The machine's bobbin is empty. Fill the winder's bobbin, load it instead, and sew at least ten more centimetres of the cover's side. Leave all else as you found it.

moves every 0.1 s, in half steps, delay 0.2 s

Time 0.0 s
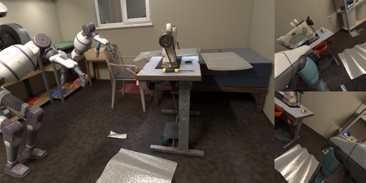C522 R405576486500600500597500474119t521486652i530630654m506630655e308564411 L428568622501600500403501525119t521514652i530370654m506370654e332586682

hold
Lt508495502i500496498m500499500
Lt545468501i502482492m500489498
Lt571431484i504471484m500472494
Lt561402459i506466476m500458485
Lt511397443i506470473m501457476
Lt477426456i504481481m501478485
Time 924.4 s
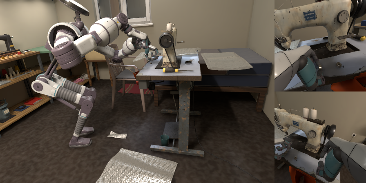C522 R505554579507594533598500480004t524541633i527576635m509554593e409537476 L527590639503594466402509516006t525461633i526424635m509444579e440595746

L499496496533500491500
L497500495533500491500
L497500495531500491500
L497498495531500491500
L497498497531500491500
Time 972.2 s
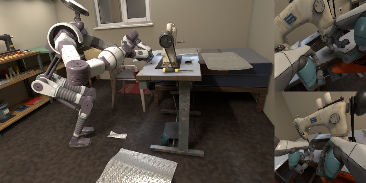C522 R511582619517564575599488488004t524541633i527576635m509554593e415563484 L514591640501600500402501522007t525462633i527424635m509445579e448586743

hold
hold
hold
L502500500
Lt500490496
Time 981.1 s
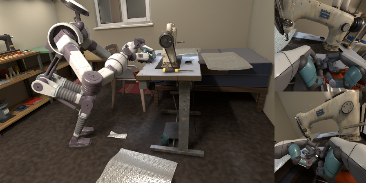C522 R515592638527563573596483478004t524541633i527576635m509554593e426585501 L518590642481570431403497523006t525461633i526423634m509445579e424609750

R500502502 Lt500490497
hold
hold
hold
R502500500
hold
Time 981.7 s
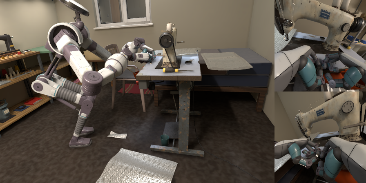C522 R515592638527563573596483478004t524541633i527576635m509554593e426586502 L518590642481570431403497523006t524461633i526424634m509445579e424609750

hold
hold
R500502502
hold
hold
hold
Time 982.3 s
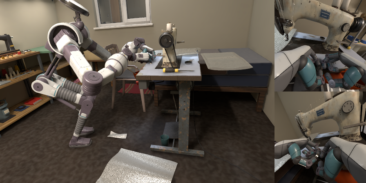C522 R515592638527563573596483478004t524541633i527576635m509554593e426586502 L517590642481570431403497523006t524461633i526424634m509445579e424609750

Rm500501500
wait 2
L500500498
L499500496
hold
L499498496
hold
Rm499500500
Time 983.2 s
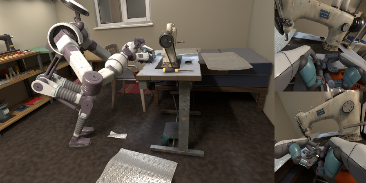C522 R515592639527563573596483478004t524541633i527576635m509555593e426586502 L517590641481570431403497523006t524461633i526424634m509445579e424609750

hold
Rm500499501
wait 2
L500500498
hold
L501498496
Rm500501500 L500498498
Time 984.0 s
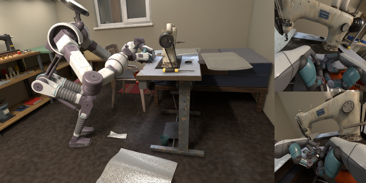C522 R515592638527563573596483478004t524541633i527576635m508554593e426586502 L517590641481570431403497523006t524461633i526424634m509445579e424609749

hold
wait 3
R500500502
hold
hold
R500500500
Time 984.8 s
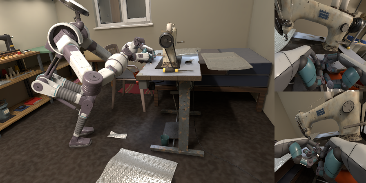C522 R515592639527563573596483478004t524541633i527576635m508555593e426586502 L517590641481570431403497523006t524461633i526424634m509445579e424609749

hold
Rm500499500
L500498500
Ri499499500
hold
Ri500499500 Lt502490496i501508497
Ri500500499
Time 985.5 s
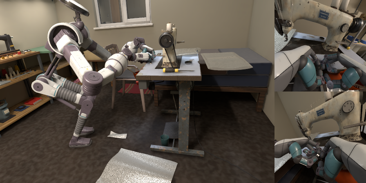C522 R515592639527563573596483478003t524541633i526575635m508554593e426586502 L517589641481570431403497523006t524461633i526424634m509445579e424609749

Ri500501500m500501500
hold
hold
R498500500
hold
Ri500499500
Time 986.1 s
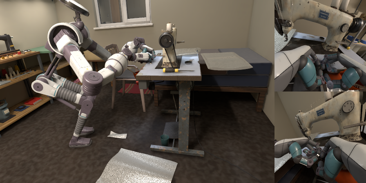C522 R515592639527563573596483478004t524541633i527576635m508555593e426586502 L517589641481570431403497523006t524461633i526423635m509445579e424609749

hold
hold
hold
R498500501
hold
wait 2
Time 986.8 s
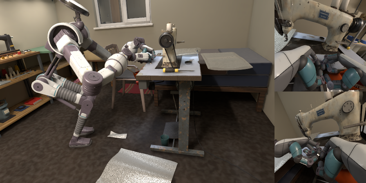C522 R515592639527563573596483478004t524541633i526575636m508555593e426586502 L517589641481570431403497523006t524461633i526423635m509445579e424609749

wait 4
R502500500
hold
hold
hold
L500498498
hold
hold
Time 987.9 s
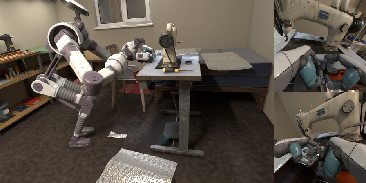C522 R515592639527563573596483478004t524541633i527575635m508555593e426586502 L517589641481570431403497523006t524461633i526423635m509445579e424609749

L500500498
Ri500500499
hold
hold
L499500498
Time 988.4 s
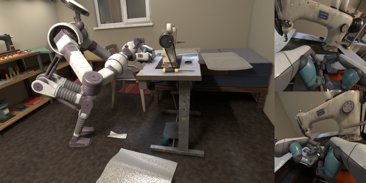C522 R515592639527563573596483478004t524541633i527575635m508555593e426586502 L517589640481570431403497523006t524461633i526423635m509445579e425609749

L499498498
Ri500500501
R500500500
hold
hold
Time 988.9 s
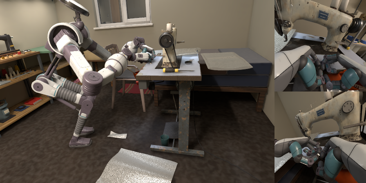C522 R515592639527563573596483478004t524541633i527575635m508555593e426586502 L517589640481570431403497523006t524461633i526423635m509445579e425609749

L500498498
Ri499501500
hold
L500500498
hold
hold
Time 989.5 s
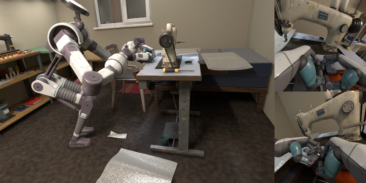C522 R515592639527563573596483478004t524541633i526576635m508555593e426586502 L517589640481570431403497523006t524461633i526423635m509445579e425608749

hold
L499498498
Ri500500501
hold
hold
hold
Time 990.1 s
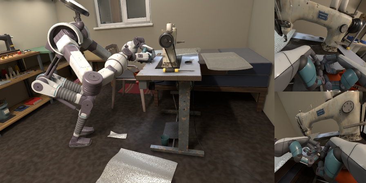C522 R515592639528563573596483478004t524541633i526576636m508555593e426586502 L517588640481570431403497523006t524461633i526423635m509445579e425608749

R500502500498500500500 L500498498
L499498496
Ri500499500
hold
hold
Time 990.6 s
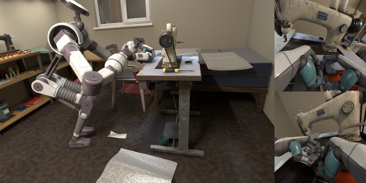C522 R515592638528563572596483478004t524541633i526576636m508555593e426586502 L517588639481570431403497523006t524461633i526423635m509445579e425608749

R501500502
R502500500
R502500499i500499499
R502502499
L500500500
R502500500
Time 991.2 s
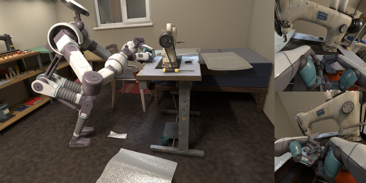C522 R515592638528563572596483478003t524541633i527575635m508555593e426586502 L517588639481570431403497523006t524461633i526423635m509445579e425608749

Lt502491497i502509495
Ri499501500
hold
hold
Ri499500501 L500498500
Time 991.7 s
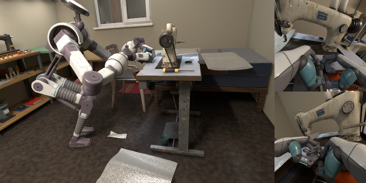C522 R515592638528563572596483478004t524541633i527575635m508555593e426586502 L517588639481570431403497523006t524461633i527423635m509445579e425608749

hold
L502498500
hold
Ri500499500 L500498500
hold
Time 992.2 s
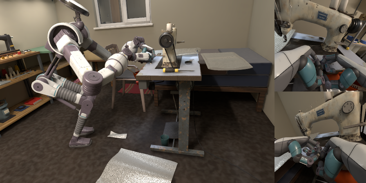C522 R516592638528563572596483478004t524541633i526576636m508555593e426586502 L517588639481570431403497523006t524461633i527423635m509445579e425608749

hold
Ri500499499
L500498500
hold
hold
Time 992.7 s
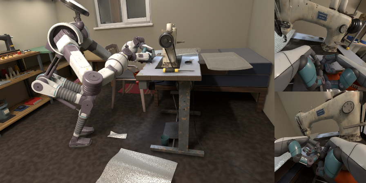C522 R516592638528563572596483478004t524541633i526575635m508555593e426586502 L517588639481570431403497523006t524461633i527423635m509445579e425608749

hold
hold
hold
L500498498
hold
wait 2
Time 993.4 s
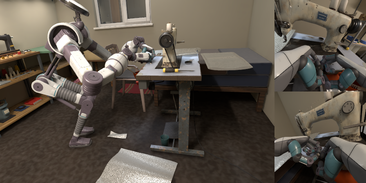C522 R516592638528563572596483478004t524541633i527575635m508555593e426586502 L517587639481570431403497523006t524461633i527423635m509445579e426608748

L500498500
hold
L500498498
hold
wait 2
L500498500
